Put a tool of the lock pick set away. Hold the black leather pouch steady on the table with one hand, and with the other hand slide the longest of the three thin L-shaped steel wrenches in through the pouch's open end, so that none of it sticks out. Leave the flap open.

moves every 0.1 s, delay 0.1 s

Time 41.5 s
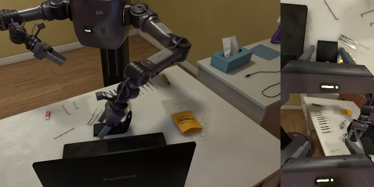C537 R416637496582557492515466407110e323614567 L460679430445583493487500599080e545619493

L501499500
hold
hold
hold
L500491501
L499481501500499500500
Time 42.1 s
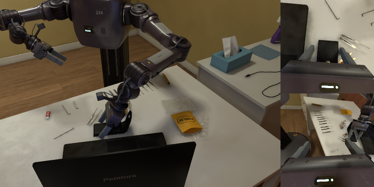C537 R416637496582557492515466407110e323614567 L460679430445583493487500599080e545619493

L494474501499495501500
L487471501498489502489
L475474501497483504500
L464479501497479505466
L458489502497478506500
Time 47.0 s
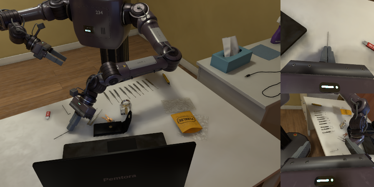C537 R416637496582557492515466407110e323614567 L428679430447571453434500575000e535631492

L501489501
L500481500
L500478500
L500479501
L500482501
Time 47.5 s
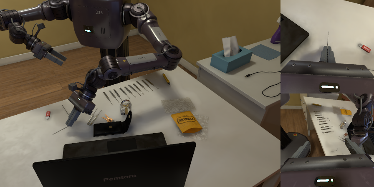C537 R416637496582557492515466407110e323614567 L429670430447571453434501575001e535628490

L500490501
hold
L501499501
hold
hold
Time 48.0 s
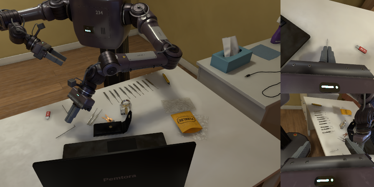C537 R416637496582557492515466407110e323614567 L429668430447571453434501575000e535627490

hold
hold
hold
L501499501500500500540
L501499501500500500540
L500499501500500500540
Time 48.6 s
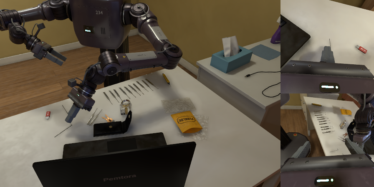C537 R416637496582557492515466407110e323614567 L429668430447571453434500575000e535627490

L500499501500500500540
L500499501500500500540
L501499501500500500536
hold
hold
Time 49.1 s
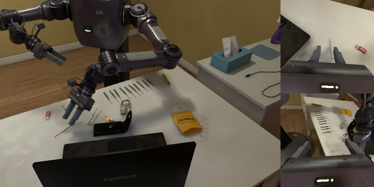C537 R416637496582557492515466407110e323614567 L429668430447571453434500575046e535627490

hold
hold
L498507506500495500483
L495515510499490501470
L494517512499489501500
L495514511500490500500
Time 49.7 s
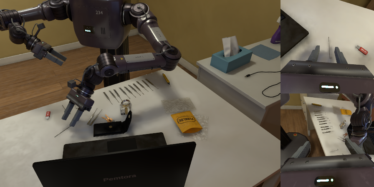C537 R416637496582557492515466407110e323614567 L427673433453570447426500567037e533630490

L497508507500494500500
hold
hold
hold
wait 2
L501501500
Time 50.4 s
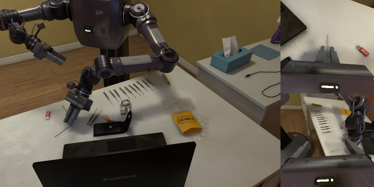C537 R416637496582557492515466407110e323614567 L426675435455571445422500563017e532632490

L501503500
L501504501
L501503501500499500500
L501503501
L501504501
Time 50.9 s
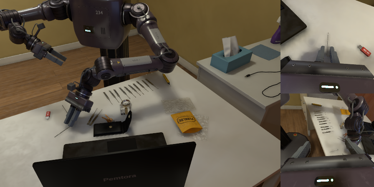C537 R416637496582557492515466407110e323614567 L426677434456571444422500562017e532632491

L501504501
L501503501
L500502501
L500502500
L500502500
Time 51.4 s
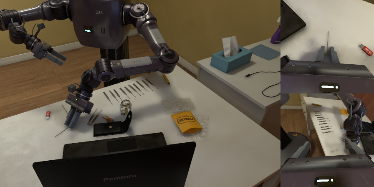C537 R416637496582557492515466407110e323614567 L426679435456571444422500562016e532633491

L501503500
L501504500
L500500500
hold
hold
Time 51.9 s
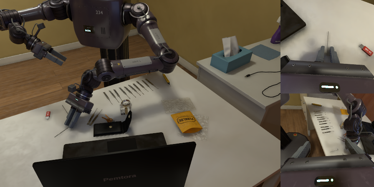C537 R416637496582557492515466407110e323614566 L426679435456571445422500562017e532633491

hold
hold
hold
L501500501500500500484
hold
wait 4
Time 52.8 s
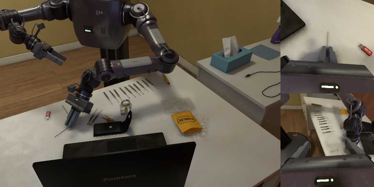C537 R416637496582557492515466407110e323614567 L426679435456571445422500563002e532633491

L501499500
L501495500
L500490500
L500483500
L500479501
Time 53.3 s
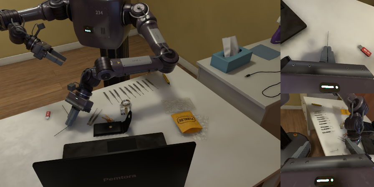C537 R416637496582557492515466407110e323614567 L426675434456571445422500562000e532632490

L500478501
L500481501
L500489501
hold
hold
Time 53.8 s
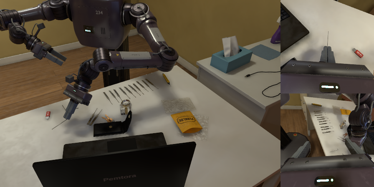C537 R416637496582557492515466407110e323614567 L426668435456571445422500562000e531629489

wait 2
R507501492502505501500 L506491500501502500500
R514503482504511502500 L512482500501504499500
R521505471506516503500 L520474500501508499500
R525506463507520504500 L528470500502513498500
R529508460507522503500 L534470499502517498500
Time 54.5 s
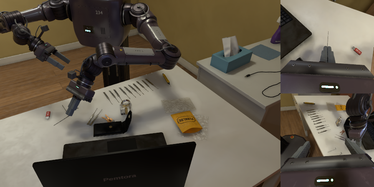C537 R422639486577561482498474404110e327616555 L432660434452572450428500570000e538624490

R530509459507523502460 L538474499502519498500
R529510459506523501460 L541479499502520499500
R528511459505524501460 L543482499501520500500
R527513459505524500500 L545488500501520500500
R527514459504524498460 L546492500501520500500
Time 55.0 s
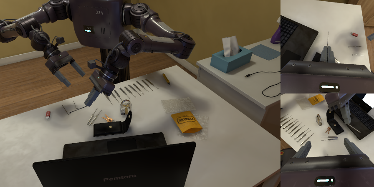C537 R438645462563566459458485411089e342619535 L455648433440575472458500591000e553616498

R526517460503525497460 L545496500500521501500
R524519462503525497460 L544500500500522502500e507485505
R523522463503526496460 L542505501500523503500e502480499
R521526463502527495462 L538508501499522504500e495484494
R517529467500525494500 L528509501499514503500e495489494
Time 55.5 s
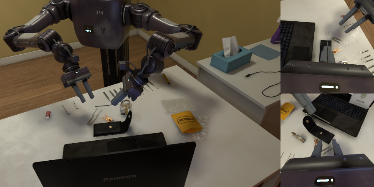C537 R452656440542567439421495439017e362624521 L480648432431572499498499600000e556608501

R513529472499522495500 L517508501500506501500e497490497
R508525481499514497500 L508504502e498496497
R505518489 Le497501497
R501508495
R499502499
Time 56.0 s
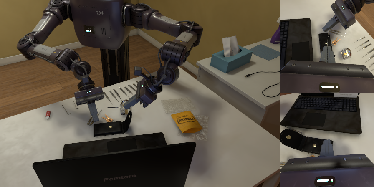C537 R458668429529565429408500462000e371629518 L487651432429570505507499600000e557606501

hold
hold
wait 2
R499498502
L498500502
hold
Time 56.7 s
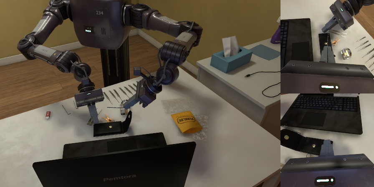C537 R458669428529564429408500462000e371629518 L487651432429571505507499600000e556606501

hold
hold
R499506502500501499500 L492503500e496498496
R499513502 L485509500499501500500e495498495
R499515501 L486519500499501499500e495499495
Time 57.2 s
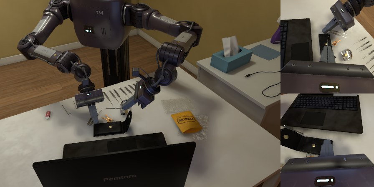C537 R458672429529564429407500463000e371630519 L483654432429571506508500600000e556605500

R499514501 L494525501499500498500e498501498
R500511501 L508521503499499498500
R499509501 L520515505499500498500
R500508502 L526512505500500497500
R499511502 L525513504500500496500
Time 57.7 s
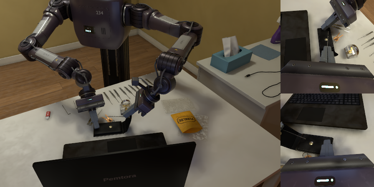C537 R458676428529563428407501463000e371632520 L489664433432574505508500600000e558606502

R497512501 L522515503500500496500
L519517503500500496500
L515515503500500497500
L511513502500500497500
L507510502500500496500
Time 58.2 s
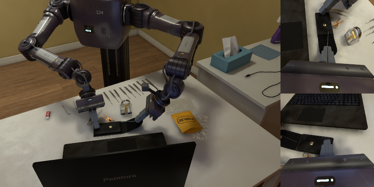C537 R458676428530562428407501463000e371632520 L498672434437577505508500600000e559606504

L503507501499500494500
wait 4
L499500500
hold
hold
hold
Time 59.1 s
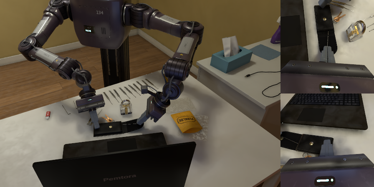C537 R458676428530562428407501463000e371632520 L500675434441581504508501600000e559607504

L500501500500500498500
L499501500501500497500
L494501499501500499500e494497495
L489502499500500502500e497495496
L485502498500500504500e496500495
L482503498500500505500
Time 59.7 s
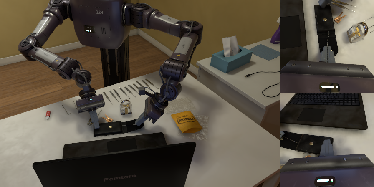C537 R458676428530562428407501463000e371632520 L497676434441581505508500600000e557606502

L480503498500500505500
L479502498500500505500
L481503498501500504500
L485503498501500504500
L491501499
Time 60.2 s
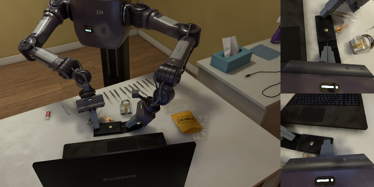C537 R458676428530562428407501463000e371632520 L487678432435575506508499600000e555609499

hold
hold
hold
hold
hold
L501500500
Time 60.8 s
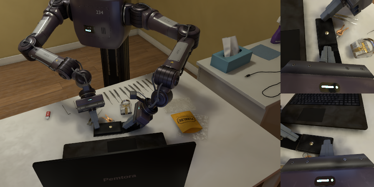C537 R458676428530562428407501463000e371632520 L485678432433574506508499600000e555609499

hold
hold
hold
L499499500499500500526
hold
hold
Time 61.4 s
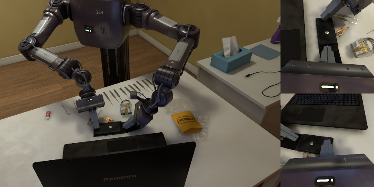C537 R458676428530562428407501463000e371632520 L486678432433574505508500600000e555609499

L500500501
hold
L499500501
hold
hold
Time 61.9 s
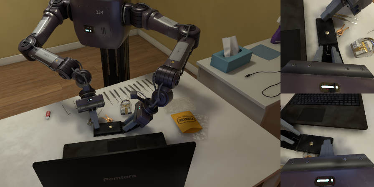C537 R458676428530562428407501463000e371632520 L486678432433574505508500600026e555609500

L500500501500500498500
L501500501500499495500
L502500501501498491500
L503500502501497487500
L503499502500497485500
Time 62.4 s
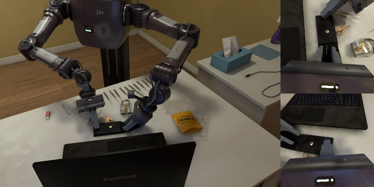C537 R458676428530562428407501463000e371632520 L487678433443582504505498600026e554607498

L504500502500497484500
L504500502501497484500
L504500502501497484500
L504500501500497483500e484486488
L505500501500497483500e482482488
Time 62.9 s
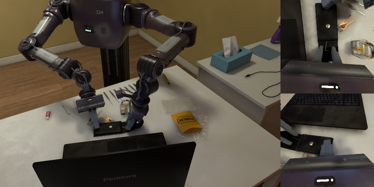C537 R458676428530562428407501463000e371632520 L489678433471596502498497600026e548602494

Re503501499 L505500501501497484500e479482487
L505500501501497483500e476484486
L504500500500497483500e473483486
L505501501500497484500e471484487
L505500501500496484500e471486489
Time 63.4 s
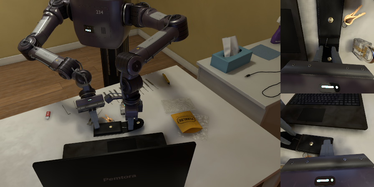C537 R458676428530562428407501463000e371632520 L492678434502600502492498600026e536592487

L505500501500496485500e469488489
L504500501501498487500e471490491
L503500500501499491500e477492494
L501500501500499495500
hold
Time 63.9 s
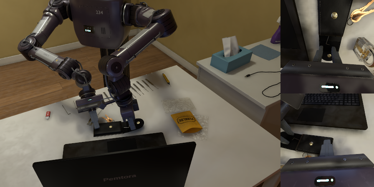C537 R458676428530562428407501463000e371632520 L494678434522598503487500599026e524587484

L500500500500500499500
L500500500500500500474
L499500501500500500500
hold
hold
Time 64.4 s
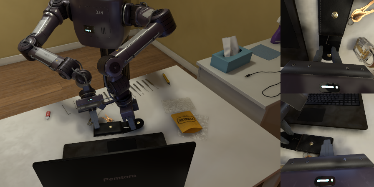C537 R458676428530562428407501463000e371632520 L494678434523597503487500599021e524587484

L500500500
hold
hold
hold
hold
L493501499500500502500e495498499
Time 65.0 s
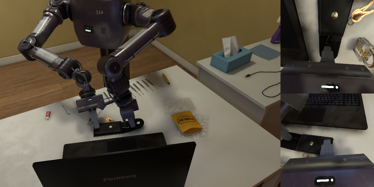C537 R458676428530562428407501463000e371632520 L494678434523597503487500599000e524587484

L487503499499500504500e494496499
L484503499499500506500e498498500
L485503499499500508500
L487503499499500509500
L490502499499500508500
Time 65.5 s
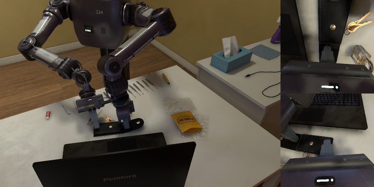C537 R458676428530562428407501463000e371632520 L487680433512599502487500599000e524586484

L493501499499500506500
L494501499499500504500
L497501500500500502500
L497500500
R497512502
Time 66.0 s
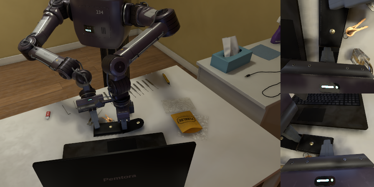C537 R458676428530562428407501463000e371632520 L485680432504600501486500599000e528587485

hold
R497510502 L497499500
R497502502 L499493501
R497492502502500502510 L500485501500500502500
R497479505501500501509 L498477501499500507500
R497468511500500500539 L494474502498500513500
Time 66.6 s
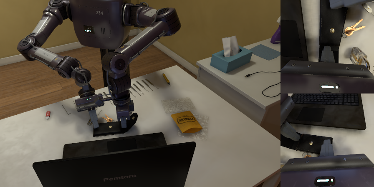C537 R457673429529564429407500463000e370630519 L484675432500600501487499599000e531585487

R492467523 L488478502497500520500
R487470532501500500540 L481484500496500526540
R484472535501500500540 L476489499496500530540
R485473536500500500540 L474493499496499530540
R485474535500500500540 L475497499496499529540
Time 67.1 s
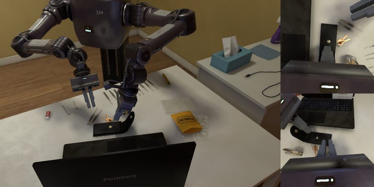C537 R451656445529564429407500462008e361628523 L474667432453588494486499599005e551593497

R486476532500500500540 L477500499496500527540
R489481524500501500540 L482503499497500521540
R493487517501501501540 L487505500498500514540
R496493509501500501540 L493504501499500507540
R499498503500500500540
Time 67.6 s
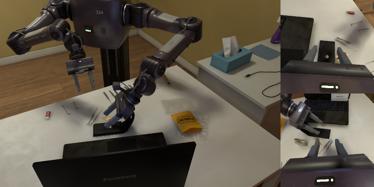C537 R446647456529564429407500463061e358625524 L466668431427568490486499599077e557602502

R499500501500500500540 L499500501
R499500502500500500535 L499500501
hold
hold
hold
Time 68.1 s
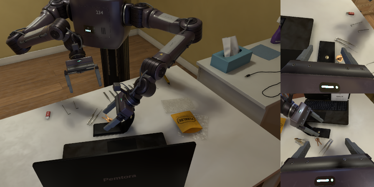C537 R446647456529564429407500463110e357625524 L466668431427568490486499599088e557602502

hold
hold
L499499502
hold
L499499501
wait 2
L493507501
L486514500499500499497
L485516499499500498500
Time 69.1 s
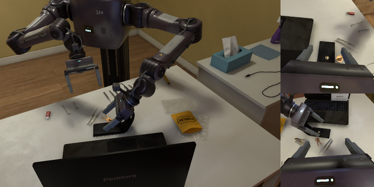C537 R446647456529564429407500463110e357625524 L464670431427568490486500599088e555603500

L489516499
R500499501 L494514500
L498512501500500499474e493501495
L499506501
hold
